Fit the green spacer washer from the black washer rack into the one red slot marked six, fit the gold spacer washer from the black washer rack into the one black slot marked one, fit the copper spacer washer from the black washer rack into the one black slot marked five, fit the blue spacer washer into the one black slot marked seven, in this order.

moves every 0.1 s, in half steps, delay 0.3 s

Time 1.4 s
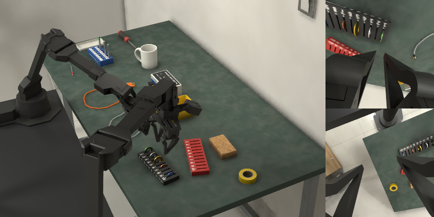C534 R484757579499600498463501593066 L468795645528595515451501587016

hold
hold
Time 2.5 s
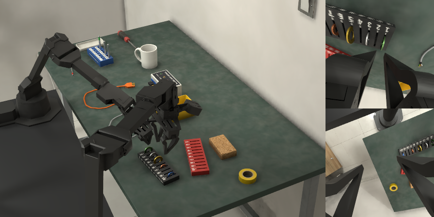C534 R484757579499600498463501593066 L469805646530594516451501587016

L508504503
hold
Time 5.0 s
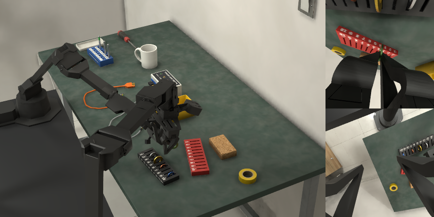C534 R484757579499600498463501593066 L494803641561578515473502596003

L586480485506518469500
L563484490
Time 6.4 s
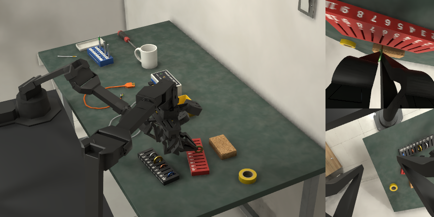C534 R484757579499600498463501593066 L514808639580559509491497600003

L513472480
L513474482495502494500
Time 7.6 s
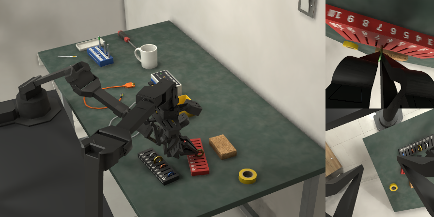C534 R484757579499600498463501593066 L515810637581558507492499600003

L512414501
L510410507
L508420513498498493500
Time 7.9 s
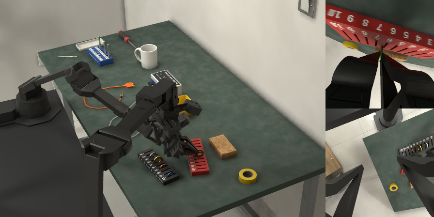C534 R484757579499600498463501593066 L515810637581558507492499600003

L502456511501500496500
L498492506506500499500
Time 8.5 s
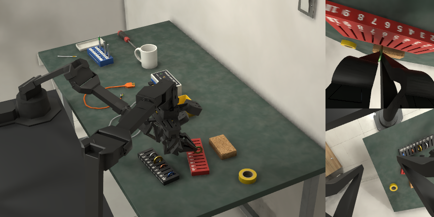C534 R484757579499600498463501593066 L514808639580559509491497600003

L510474477
L510474477
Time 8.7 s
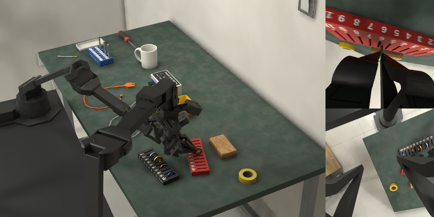C534 R484757579499600498463501593066 L514810639580560510491495599003

L510476480494502495500
L512472487492500494500
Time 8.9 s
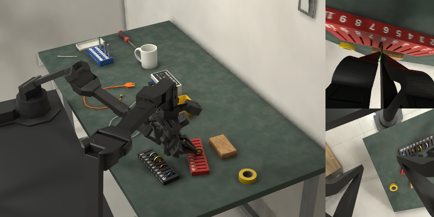C534 R484757579499600498463501593066 L514810638580559511491495599003

L510462493489500492500
L511452498488502489500
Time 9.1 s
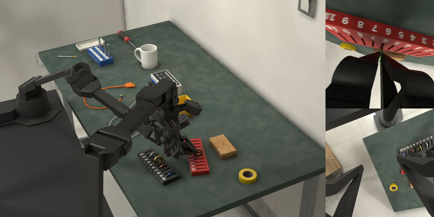C534 R484757579499600498463501593066 L514811638580559511491495599003

L508452499
hold
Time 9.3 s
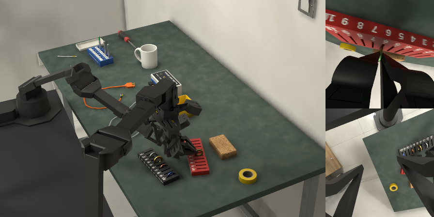C534 R484757579499600498463501593066 L515811638580559510490496599003

hold
hold
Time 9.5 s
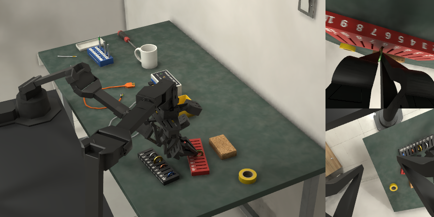C534 R484757579499600498463501593066 L514813638580559509491498600003

L516436499494498491514
hold
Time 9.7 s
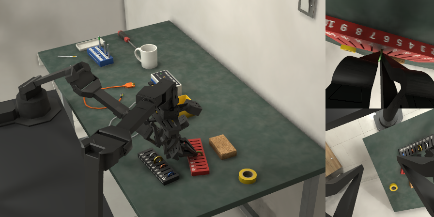C534 R484757579499600498463501593066 L514813638580559508491498600003

hold
hold
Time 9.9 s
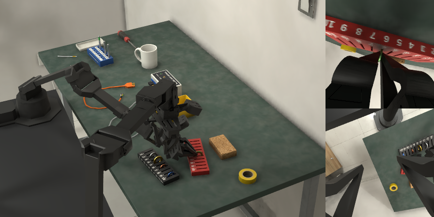C534 R484757579499600498463501593066 L514813638580559508492498600004

L515430496
L515416496
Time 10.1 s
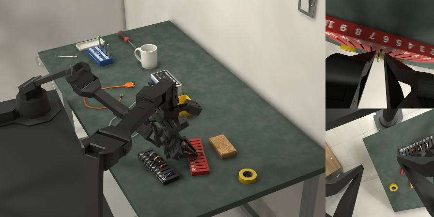C534 R484757579499600498463501593066 L514813638580559508491498600017

L514398495
L506382489
L494378485493500492500
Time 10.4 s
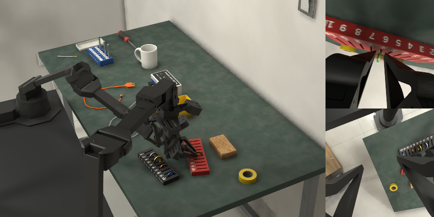C534 R484757579499600498463501593066 L514813638580560508491498600017

L476392482490494503500
L458410476488488513500
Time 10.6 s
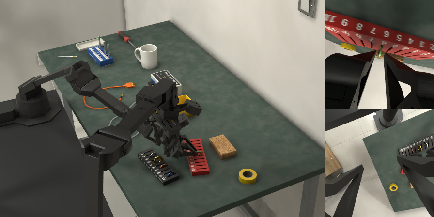C534 R484757579499600498463501593066 L514810638580559509491498600017

L447422470483482520500
L443428469480480523500
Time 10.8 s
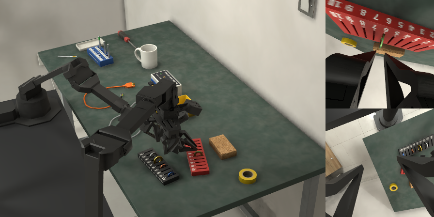C534 R484757579499600498463501593066 L513805638580559509490499599017

L443428469479478524500
L443428472479478524500
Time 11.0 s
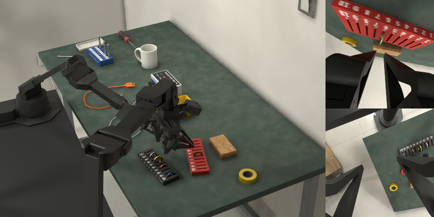C534 R484757579499600498463501593066 L511803638577563510487499599017

L442432474479476524500
L443436472481478526500
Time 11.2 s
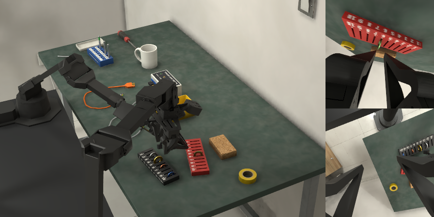C534 R484757579499600498463501593066 L505803636570570513481501598017

L442438471481478526500
L440440470481478526500
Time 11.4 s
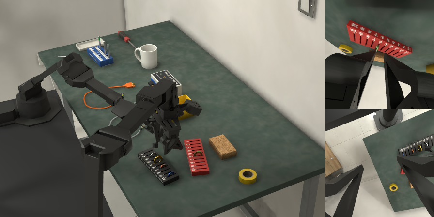C534 R484757579499600498463501593066 L499802635560578515473503596017

L440444470479478524500
L443448472480478523500
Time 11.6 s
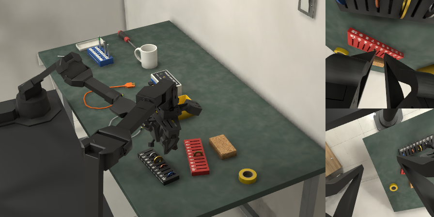C534 R484757579499600498463501593066 L493802634552584516466503594017

L456458479485484514500
L471466486491492506500
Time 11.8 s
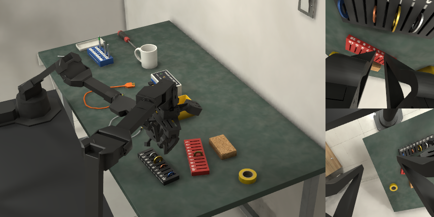C534 R484757579499600498463501593066 L488803633542589516460502592017

L487466488
L494466491
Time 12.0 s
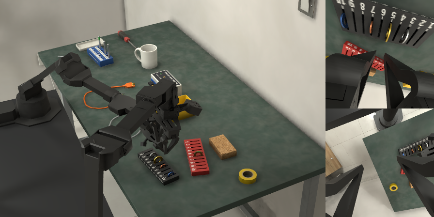C534 R484757579499600498463501593066 L483803632533593516454501589017

hold
L506454489493500492500
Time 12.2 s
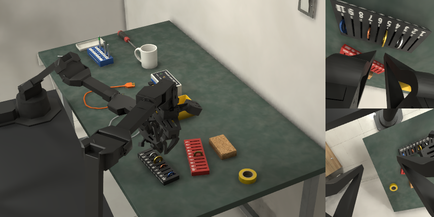C534 R484757579499600498463501593066 L480804631530594516452501588017

hold
hold
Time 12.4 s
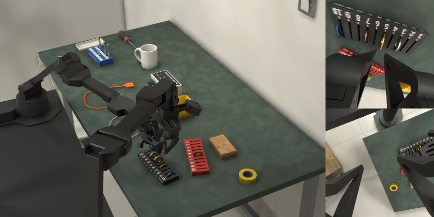C534 R484757579499600498463501593066 L479805631529594516452500588017

L504478491496500495500
L503504492498500496500
L500518493
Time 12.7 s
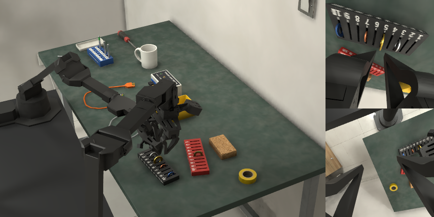C534 R484757579499600498463501593066 L479805631529594516452500588017

L498528493
L498522493
L499510492
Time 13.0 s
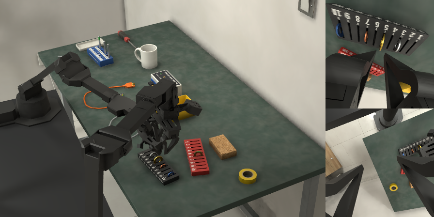C534 R484757579499600498463501593066 L479805631529594516452500588017

L502500491
hold
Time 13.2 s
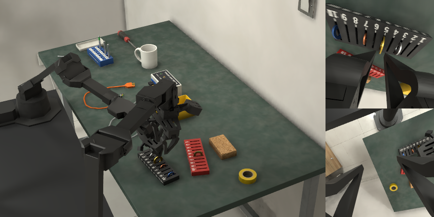C534 R484757579499600498463501593066 L479809631529594516452500587017

hold
L503486492498502496484
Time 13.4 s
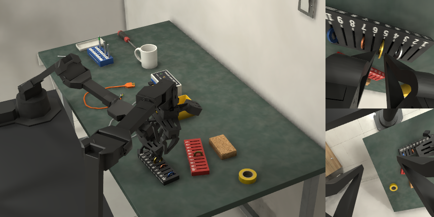C534 R484757579499600498463501593066 L479811631529594516452500587017

hold
L503484492
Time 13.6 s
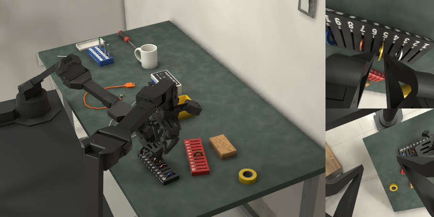C534 R484757579499600498463501593066 L479812631529594516452500588017

hold
L503478492
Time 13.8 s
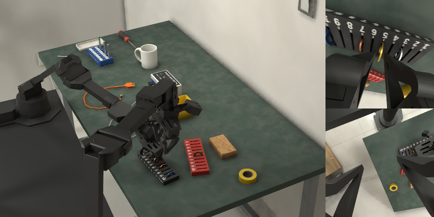C534 R484757579499600498463501593066 L479812631529594516452500588005

L508448486495500494500
L512416481494502491500
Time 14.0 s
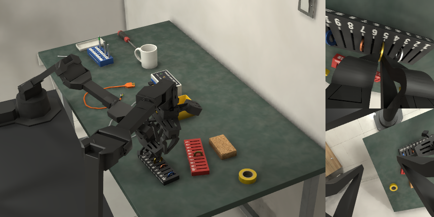C534 R484757579499600498463501593066 L479813631529594516452500588003

L513398480493502490500
L512390481
L506392495
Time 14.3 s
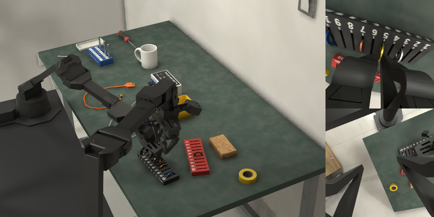C534 R484757579499600498463501593066 L479812631529594516452500588002

L499402512493500492500
L482418537
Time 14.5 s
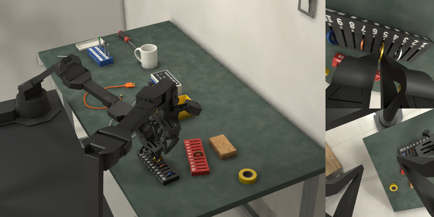C534 R484757579499600498463501593066 L478811631528594516452499588002

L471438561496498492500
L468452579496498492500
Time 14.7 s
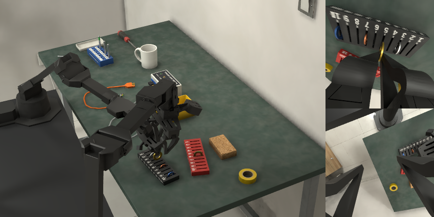C534 R484757579499600498463501593066 L479806631529594516452500588002

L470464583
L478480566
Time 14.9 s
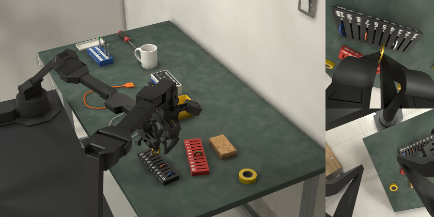C534 R484757579499600498463501593066 L477802632529594515452500588002

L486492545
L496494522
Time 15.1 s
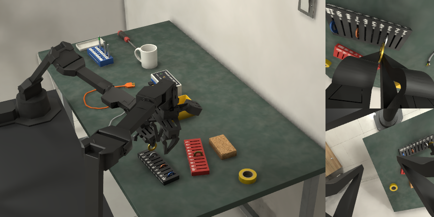C534 R484757579499600498463501593066 L474801638529594516452500588002

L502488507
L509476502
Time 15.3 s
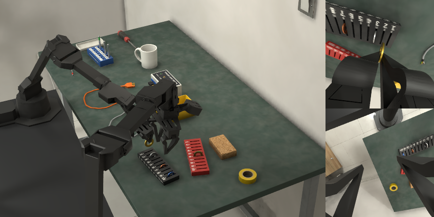C534 R484757579499600498463501593066 L471801644529594516452500588002

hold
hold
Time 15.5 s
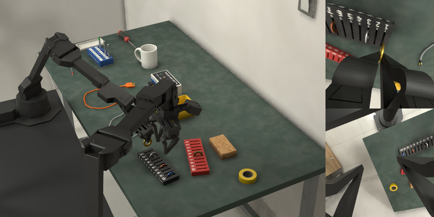C534 R484757579499600498463501593066 L469804647529594516452500588002

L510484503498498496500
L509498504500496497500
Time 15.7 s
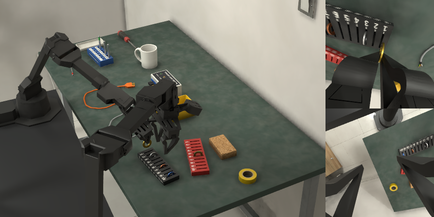C534 R484757579499600498463501593066 L469805647529594516452500588002

L510504507
L510508507
L511500498500498497500
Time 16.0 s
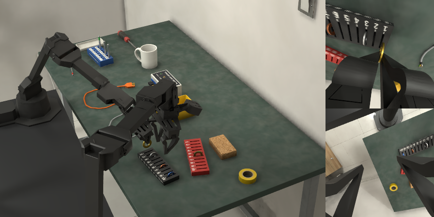C534 R484757579499600498463501593066 L469805647529594515452501588002

L510496490502500497500
L511494486
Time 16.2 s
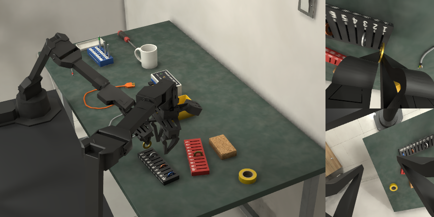C534 R484757579499600498463501593066 L469807647529594516451500587002

L512492481502502497500
L513490480
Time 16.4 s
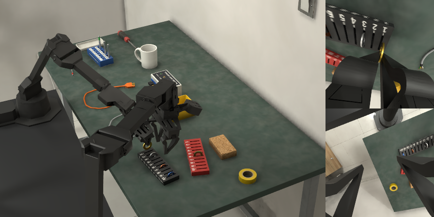C534 R484757579499600498463501593066 L469808648528594517451499587002

L513490482
L515486484
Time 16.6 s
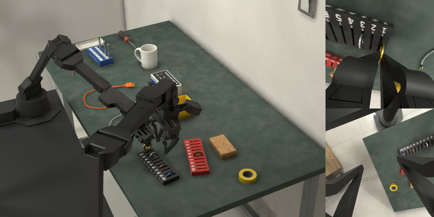C534 R484757579499600498463501593066 L469810648528594518451498587002

L514486485
L513488490496500495500
